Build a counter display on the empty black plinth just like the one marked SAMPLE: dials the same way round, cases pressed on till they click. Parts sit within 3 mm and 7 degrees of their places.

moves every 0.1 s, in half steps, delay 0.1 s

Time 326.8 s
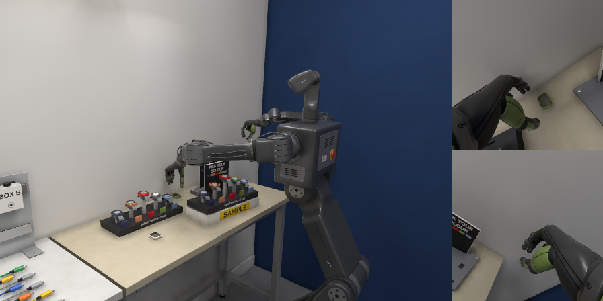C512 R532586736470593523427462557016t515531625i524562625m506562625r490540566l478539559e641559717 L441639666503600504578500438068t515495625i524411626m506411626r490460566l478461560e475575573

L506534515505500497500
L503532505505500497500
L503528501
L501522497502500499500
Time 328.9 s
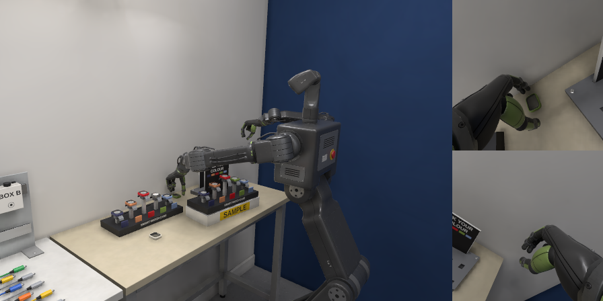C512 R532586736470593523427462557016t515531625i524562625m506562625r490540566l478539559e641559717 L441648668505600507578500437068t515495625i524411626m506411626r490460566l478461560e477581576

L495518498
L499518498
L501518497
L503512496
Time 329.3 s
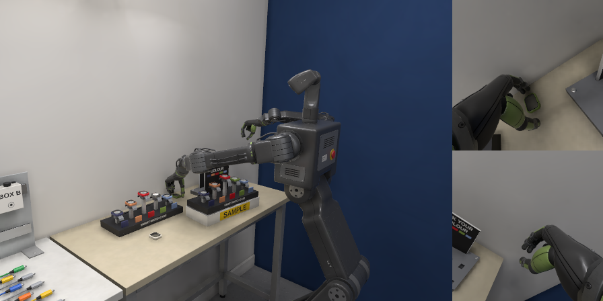C512 R532586736470593523427462557016t515531625i524562625m506562625r490540566l478539559e641559717 L440652668506600507578500437068t515495625i524411626m506411626r490460566l478461560e478584578

L501504497500500500500
hold
hold
Lm501500500
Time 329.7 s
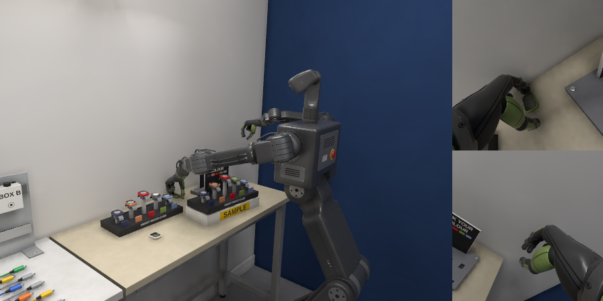C512 R532586736470593523427462557016t515531625i524562625m506562625r490540566l478539559e641559717 L440653668505600508577501437068t515495625i524411626m506412625r490460566l478461560e478584578

Lt500496500i500503500m501505500
Lm500505500
hold
Lt500497500i500503500m500505501
Lt500497500
Lt500497499i500503499m500505500
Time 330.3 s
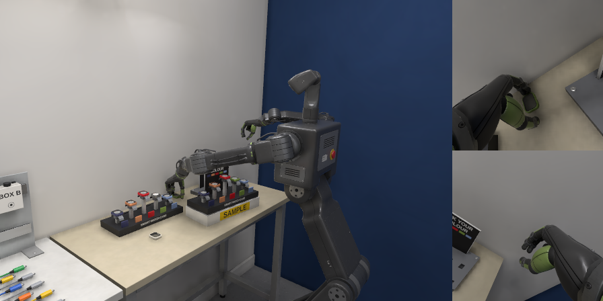C512 R532586736470593523427462557016t515531625i524562625m506562625r490540566l478539559e641559717 L440653668505600508577501437059t515490625i524415626m506416625r490460566l478461560e478584578

Lt500497500i500504500m500505500
Lt500496500i500505500m500505500
L502502495t500496500i500505500m500505500
Lt500496500i500505500m500505500
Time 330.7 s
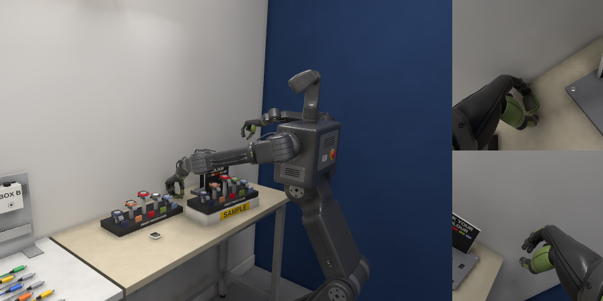C512 R532586736470593523427462557016t515531625i524562625m506562625r490540566l478539559e641559717 L440653668505600508577501437051t515486624i524421626m507420625r490460566l478461560e478584578

Lt500496500i500506500m500505500
Lt500496500i500505500m500505500
Lt500501500i500506500m500505500
Lt500500499i500501500m499500500
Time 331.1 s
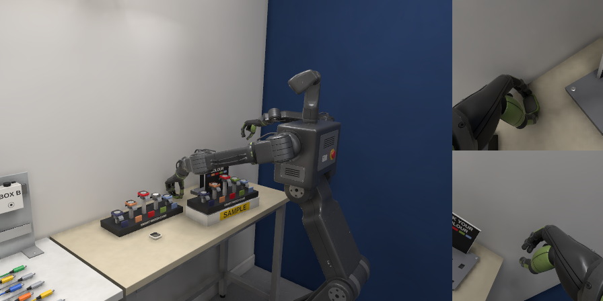C512 R532586736470593523427462557016t515531625i524562625m506562625r490540566l478539559e641559717 L440653668505600508577501437043t515483625i524426626m507425625r490460566l478461560e478584578

Lt501493499i499503499m499501499r500500499l500500499
Lt501486498i499504499m500503499r500500497l501500497
Lt501483498i499507499m500505499
Lt501485498m500506499r500500497l501499497
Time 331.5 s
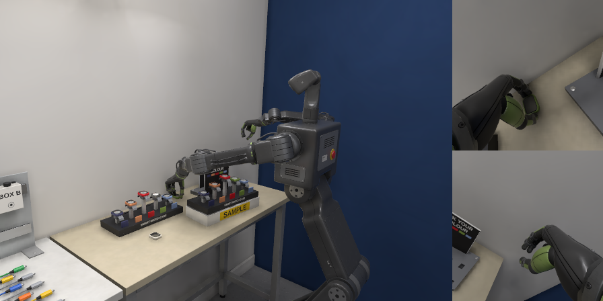C512 R532586736470593523427462557016t515531625i524562625m506562625r490540566l478539559e641559717 L440653668506600508577500437041t515482624i524426625m506425624r490460564l479461558e478584578

Li499509498m500507499r500500497l501499497
Lr500500497
Lr500500497l500500498
L503500496
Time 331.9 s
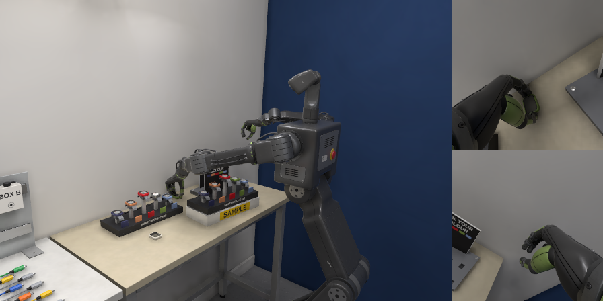C512 R532586736470593523427462557016t515531625i524562625m506562625r490540566l478539559e641559717 L440653668506600508577500437040t515482624i523427625m507426625r490460561l479460554e478584578

L503490496r500499497l500500498
L502480495
L499464494e491478496
L498452492r499499499l500499499
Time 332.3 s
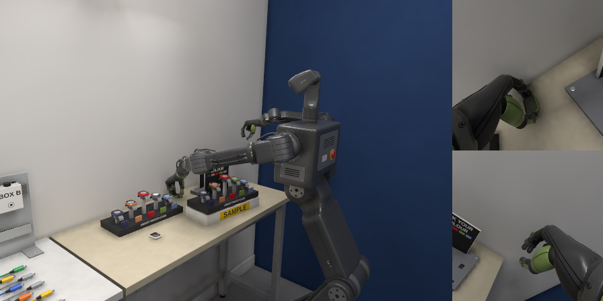C512 R532586736470593523427462557016t515531625i524562625m506562625r490540566l478539559e641559717 L440651668506600507578500437040t515482624i523427625m507426625r490459558l479460552e477582577

L498442483
L495438473
L490442463r500499499l500499499
L487448453
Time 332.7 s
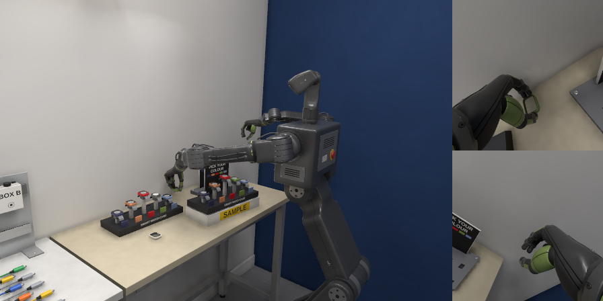C512 R532586736470593523427462557016t515531625i524562625m506562625r490540566l478539559e641559717 L439639664506600507578500437040t515482624i523427625m507426625r490459557l478459552e474576570

L483452441
L481458429e488470438
L478464419497500499500e493476434
L475470409e498486427
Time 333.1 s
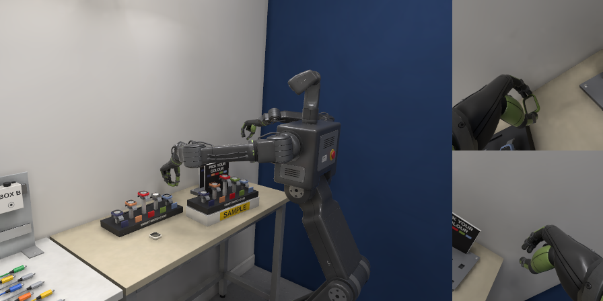C512 R532586736470593523427462557016t515531625i524562625m506562625r490540566l478539559e641559717 L435630651505600507578500437040t515482624i523427625m507426625r490458556l478458551e472570556

L474476403e501486420
L472480398e507486418
L473480397
L472478399
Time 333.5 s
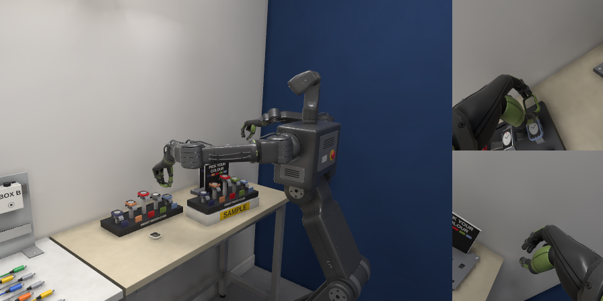C512 R532586736470593523427462557016t515531625i524562625m506562625r490540566l478539559e641559717 L429625630505600506578500437040t515482624i523427625m507426625r490458556l478458551e473568538

L478490414
L481492433
L489498456
L493502474
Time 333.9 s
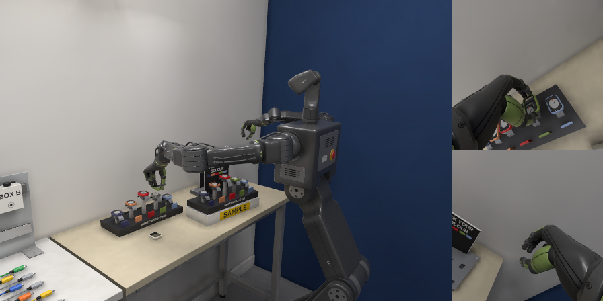C512 R532586736470593523427462556016t515531625i524562625m506562625r490540566l478539559e641559717 L424623614506600507578500437040t515482624i523427625m507426625r490458556l478458551e476567527

L499504489497498499500
L502504495
L504508498
L502512499
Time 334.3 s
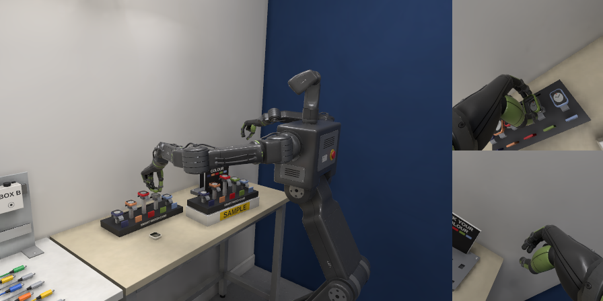C512 R532586736470593523427462557016t515531625i524562625m506562625r490540566l478539559e641559717 L424624612506600506578499437040t515482624i523427625m507426625r490458556l478458551e477568526

L502508499t500486498i500507499r500499500
hold
hold
hold
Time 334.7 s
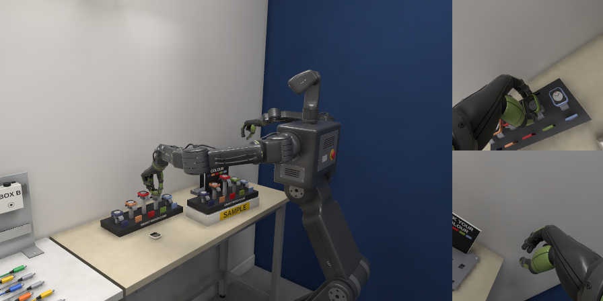C512 R532586736470593523427462557016t515531625i524562625m506562625r490540566l478539559e641559717 L424626611506600505578499437040t514482624i524427625m507426625r490457556l478458551e477568527

hold
L503496501
hold
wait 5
L500502500503498501500
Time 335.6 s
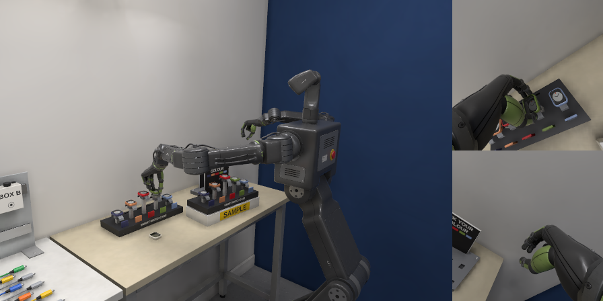C512 R532586736470593523427462557016t515531625i524562625m506562625r490540566l478539559e641559717 L424626612506600505578499437040t514482624i524427625m507426625r490457556l478458551e477568527

L500508500
L502508499501498502500
L502506499t502485498
L502504499
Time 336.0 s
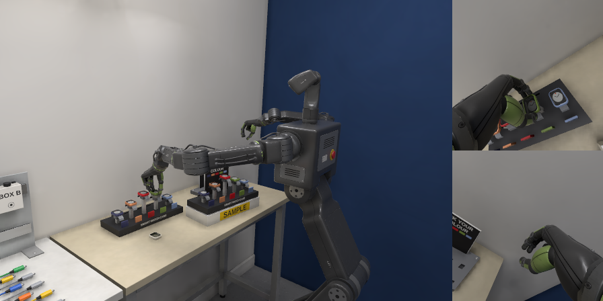C512 R532586736470593523427462557016t515531625i524562625m506562625r490540566l478539559e641559717 L424627612505600507579500439040t514482625i524427625m507426625r490457556l478458551e477569527

L502506499
L502506499
L502504499
hold
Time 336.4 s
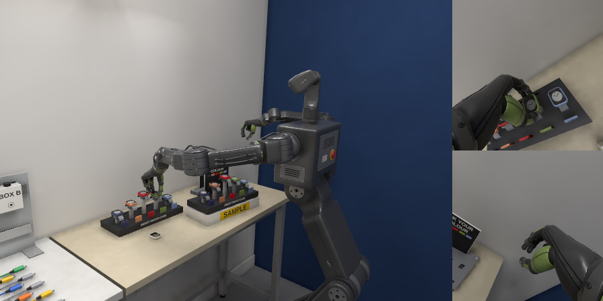C512 R532586736470593523427462557016t515531625i524562625m506562625r490540566l478539559e641559717 L424629612505600507579500439040t515482625i524427625m507426625r490457556l478458551e477569527

L502500499
hold
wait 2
L502500499t502474493i498513497m499511497l500500501
L502504499t504460485i497521494m499518493r500500501
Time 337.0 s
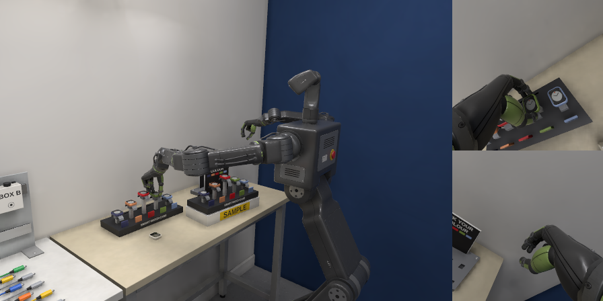C512 R532586736470593523427462557016t515531625i524562625m506562625r490540566l478539559e641559717 L424629612505600507579500439040t515482625i524427625m507426625r490457556l478458551e477570527

L502508499t505457482i497523493m499521492
L503510496t505456482i498525493m499523492r500500499
L503516496500500500500l501500499
L501520497
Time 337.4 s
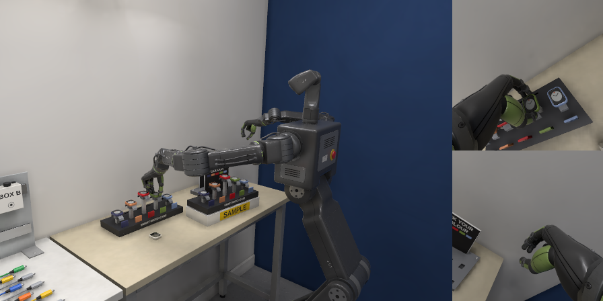C512 R532586736470593523427462557016t515531625i524562625m506562625r490540566l478539559e641559717 L424630612505600507579501439038t515480624i524427625m506426625r490457556l478458552e477570527

L501524497
L503526496e499498503
Le499500503
hold
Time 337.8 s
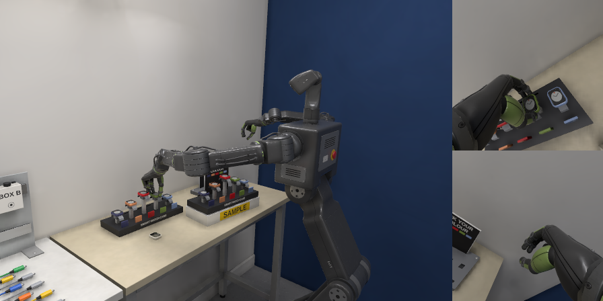C512 R532586736470593523427462556016t515531625i524562625m506562625r490540566l478539559e641559718 L424630612504600508579501439038t515481624i524428625m507427625r490457556l478458551e476569527

L502518495
L502510495
L503502496
L503496496
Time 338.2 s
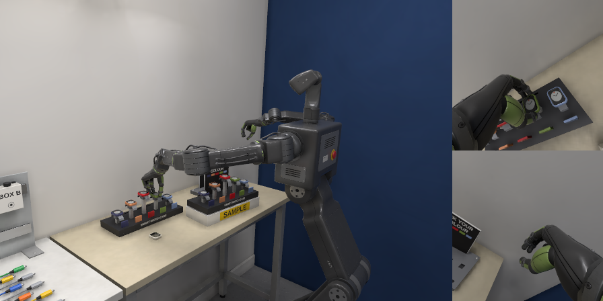C512 R532586736470593523427462557016t515531625i524562625m506562625r490540566l478539559e641559718 L424630612505600507579500439038t515481624i524428625m507427625r490457556l478458551e476569527

L503492496
L503490496
hold
hold
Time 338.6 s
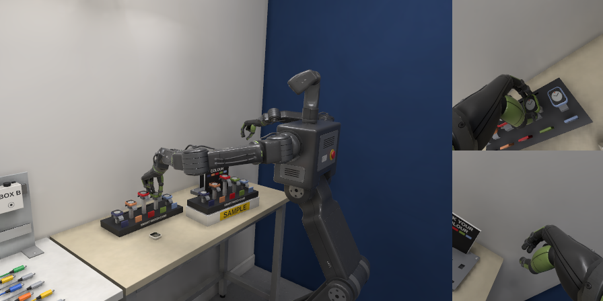C512 R532586736470593523427462557016t515531625i524562625m506562625r490540566l478539559e641559717 L424629612505600507579500439038t515481624i524429625m507427625r490457556l478458551e477569527

hold
hold
L502500499
L502502499
L502502499
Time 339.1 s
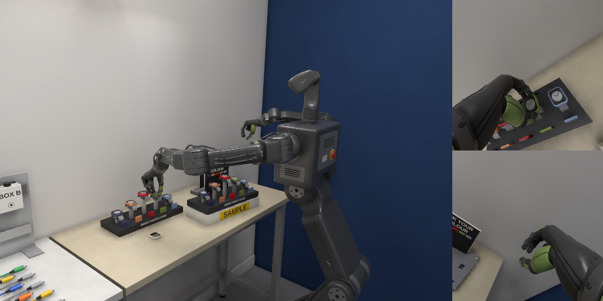C512 R532586736470593523427462557016t515531625i524562625m506562625r490540566l478539559e641559717 L424629612505600507579500439038t515481624i524429625m507427625r490457556l478458551e477569527

L502502499
hold
hold
hold
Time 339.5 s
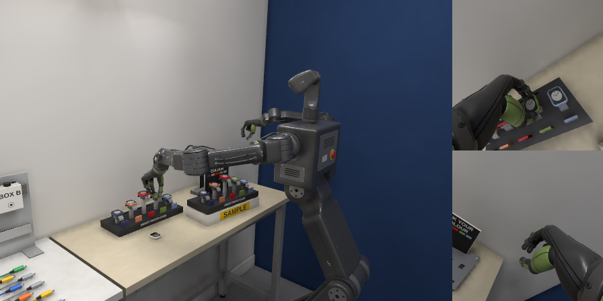C512 R532586736470593523427462557016t515531625i524562625m506562625r490540566l478539559e641559717 L424630612505600507579500439038t515481624i524429625m507427625r490457556l478458551e477569527

Lt502476494i498512497m499511497
Lt500501500i500501500m500501500
Lt500502500i500498500m500498500
Lt500503500i500496500m500496500
Lt500508500i500490500m500489500r500501502l500501501
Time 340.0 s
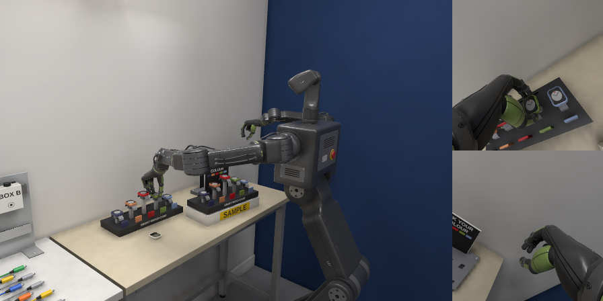C512 R532586736470593523427462557016t515531625i524562625m506562625r490540566l478539559e641559717 L424630612505600507579500439044t515484624i524426626m506425625r490457556l478458551e477569527

Lt501510500i500488500m500487500r500503503l500502505
Lt500506500i500492500m500493500r500502506l500501504
Lt500501500m500499500r500501504l501502504
Ll501501504
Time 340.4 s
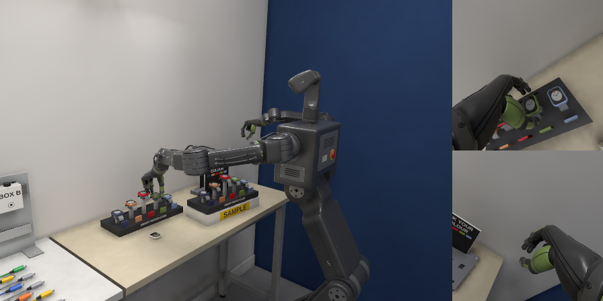C512 R532586736470593523427462557016t515531625i524562625m506562625r490540566l478539559e641559717 L424630612505600507579500439063t515492625i524415626m506414625r490460560l478460555e477569527

Lr500500502l501501504
Lt500499500i500501500r500500502
Lr500500502
Lr500500502
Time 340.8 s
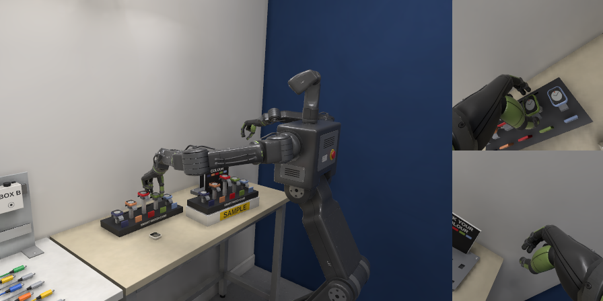C512 R532586736470593523427462557016t515531625i524562625m506562625r490540566l478539559e641559717 L424630612505600507579500439060t515491625i524416626m506415625r490460564l479461559e477569527

L502494499r500500502
L502488499r500500502
L502482499
L502478499
L502482499
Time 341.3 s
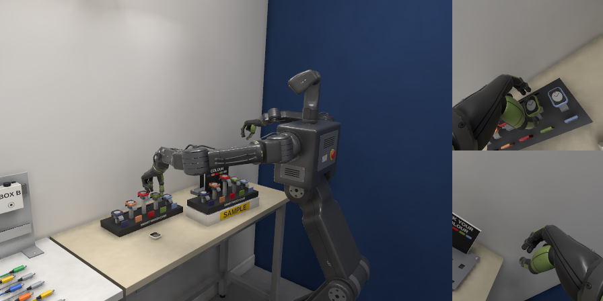C512 R532586736470593523427462557016t515531625i524562625m506562625r490540566l478539559e641559717 L424628612505600507579500439060t515491625i524416626m506415625r490460566l479461559e477568527

L502490499
hold
L502496499
hold
L503490501t500489500i500511500m500512500
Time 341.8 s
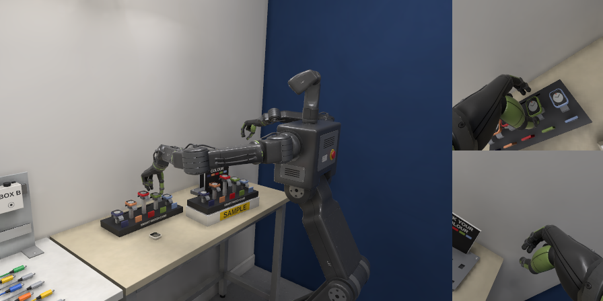C512 R532586736470593523427462557016t515531625i524562625m506562625r490540566l478539559e641559717 L424626612505600507579500439060t515491625i524416626m506415625r490460566l479461559e477568526

L505476504
L510464511t500489500i499512500m500512500
L515462519t500490500i499512500m500512500
L523462535498500501500t500490500i500506500m500505500
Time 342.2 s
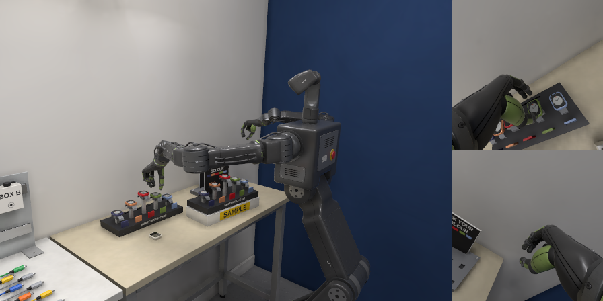C512 R532586736470593523427462557016t515531625i524562625m506562625r490540566l478539559e641559717 L425620614505600507579500439032t515478625i524431626m506431626r490460566l479461559e476566527

L534460557t500494500i500506500m500506500
L544462572t500495500e484482551
L551468584498500501500t500496499i500504499m500504499e484480565
L554476591t501486496i499508498m499508497r500500498l500499498
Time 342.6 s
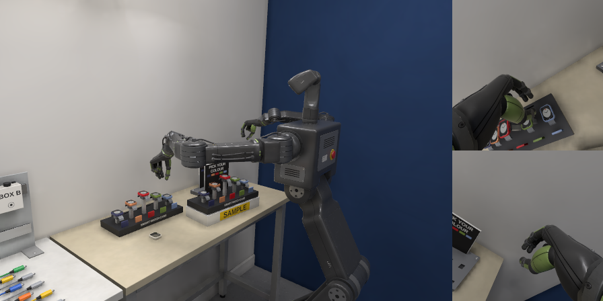C512 R532586736470593523427462557016t515531625i524562625m506562625r490540566l478539559e641559717 L433613629504600506579500439019t515470625i524437626m506437625r490460566l479461559e473563537

L558482594498502501500t500499500i500500499m500501500r499500500l500500501
L558484594498502501500i500498501m500498501r500500501l500500501
L559486596496500502500i501496501e498488591
L557486597e502488600
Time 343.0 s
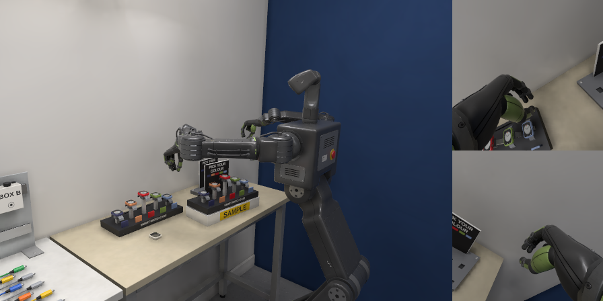C512 R532586736470593523427462557016t515531625i524562625m506562625r490540566l478539559e641559717 L445610650504600504578499438016t515468624i524437626m506437625r490460566l479461560e471561555

L559486596498500501500e510488601
L559486596498502501500
L559488596
L559486596499502503500
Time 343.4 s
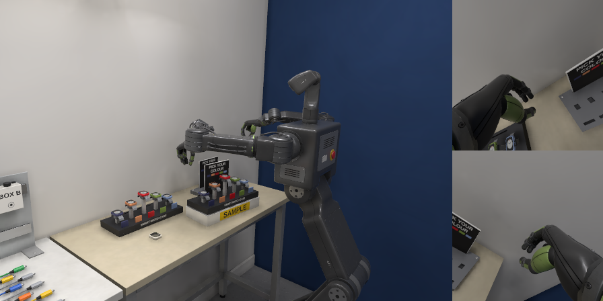C512 R532586736470593523427462557016t515531625i524562625m506562625r490540566l478539559e641559717 L458607671504600502578498438017t515469625i524437625m506437625r490460566l479461560e475559577

L558486594
L558486594499500503500e550492605
L557488592498500501500e560488602
L553488590
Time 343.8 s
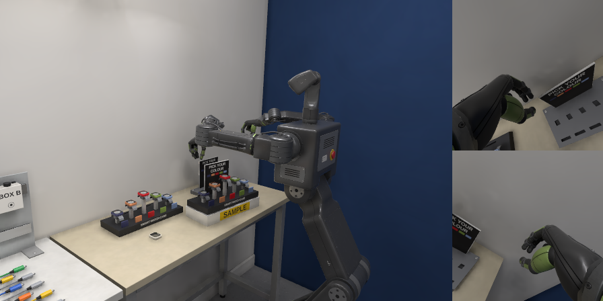C512 R532586736470593523427462557016t515531625i524562625m506562625r490540566l478539559e641559717 L470605692503600500578498437017t515469625i524437625m506437625r490460566l479461560e485557598

L550490582499500503500
L540494565
L529500543
L516504523
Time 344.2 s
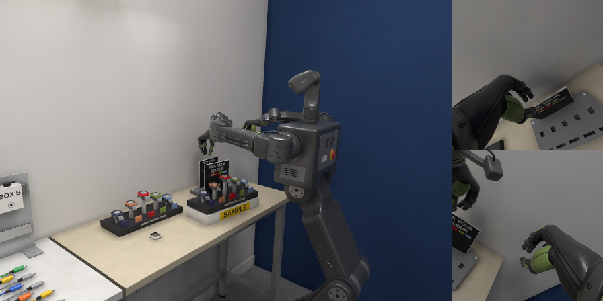C512 R532586736470593523427462557016t515531625i524562625m506562625r490540566l478539559e641559717 L479604707502600499578498437017t515469625i524437625m506437625r490460566l479461560e498558614

L506506508
L501508497
L500510496
L501508497
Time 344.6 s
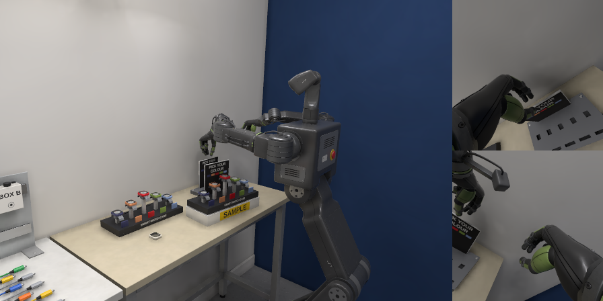C512 R532586736470593523427462556016t515531625i524562625m506562625r490540566l478539559e641559718 L479606708501600499578498437017t515469625i524437625m506437625r490460566l479461560e500559615

hold
L503500496
hold
hold
hold
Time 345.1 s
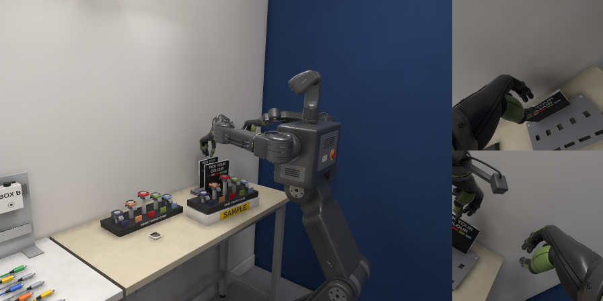C512 R532586736470593523427462557016t515531625i524562625m506562625r490540566l478539559e641559717 L480607709501600499578499437017t515469625i524437625m506437625r490460566l479461560e500560615

hold
L501498493
L500498491
hold
hold
